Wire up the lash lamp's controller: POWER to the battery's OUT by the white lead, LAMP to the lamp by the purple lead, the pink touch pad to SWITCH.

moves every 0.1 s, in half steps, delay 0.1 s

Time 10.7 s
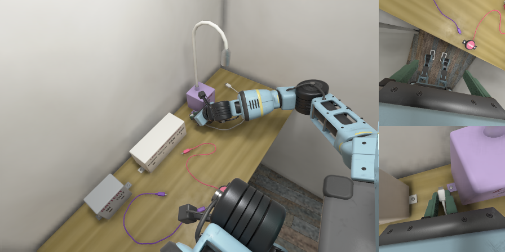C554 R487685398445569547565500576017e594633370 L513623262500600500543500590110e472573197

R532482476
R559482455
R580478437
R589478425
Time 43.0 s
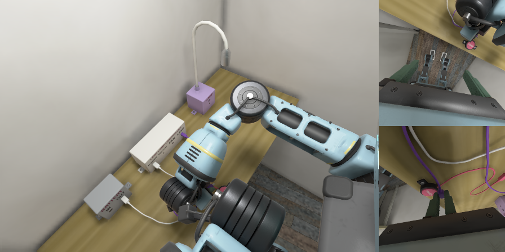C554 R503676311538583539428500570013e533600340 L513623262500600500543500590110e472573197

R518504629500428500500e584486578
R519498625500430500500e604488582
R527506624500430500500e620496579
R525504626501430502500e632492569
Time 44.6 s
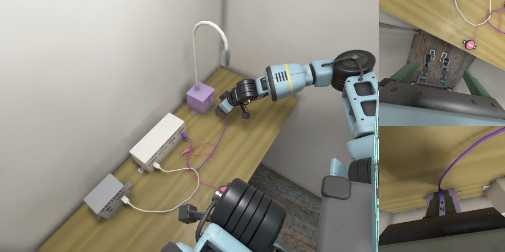C554 R517678401456583535438500421013e613608371 L513623262500600500543500590110e472574197

Re497502500
hold
R500500500
hold
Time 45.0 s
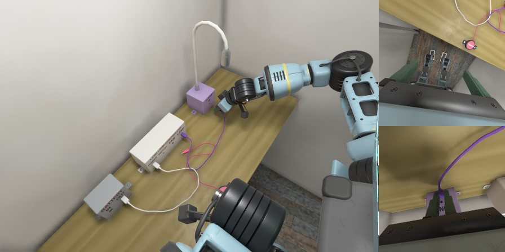C554 R515678402456583534439500421013e612608371 L513623262500600500543500590110e472574197

hold
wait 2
R499498511
R498494520
R494494521500498500500e496506501 Le499500498
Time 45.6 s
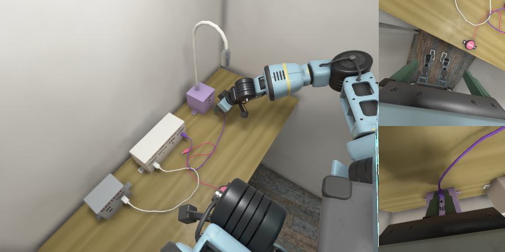C554 R515678403456583534439500421013e612608371 L513623262500600500543500590110e472574197

R490498519
R490504516
R488504510501500502500
R490504506
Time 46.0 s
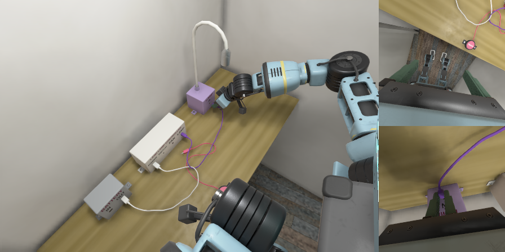C554 R513677407456583534439500420013e610609372 L513623262500600500543500590110e472574197

R491504508
R488502510501500502500
R483500514503500503500
R480498517504500505500
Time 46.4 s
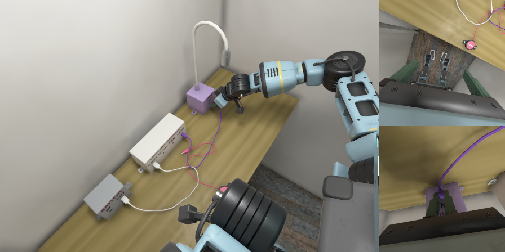C554 R511678408455583534440500420013e607608372 L513623262500600500543500590110e472574197

R479496518504500505500
R481496518
R481496518505500506500
hold
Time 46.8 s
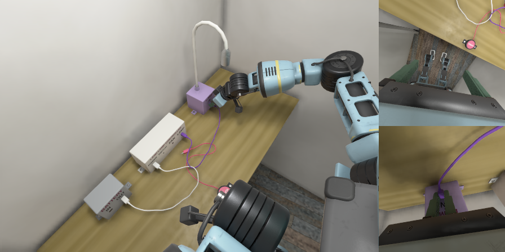C554 R510678409455583534439500420013e606608372 L514623262500600500543500590110e472574197

hold
R489498512504500505500
R495498504504500502500
R498500501503500500500
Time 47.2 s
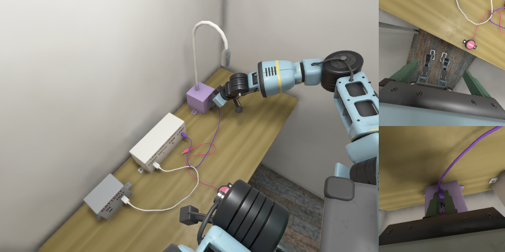C554 R510678409455583534439500421013e606608372 L513623262500600500543500590110e472574197

R502500499500500500500
R502500499
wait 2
R502500499500500500519
hold
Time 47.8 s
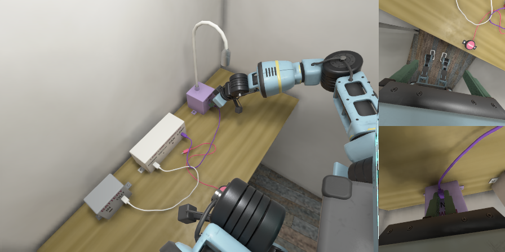C554 R510678409455583534439500421013e606609372 L513623262500600500543500590110e472574197

hold
hold
R505498496
R512492490
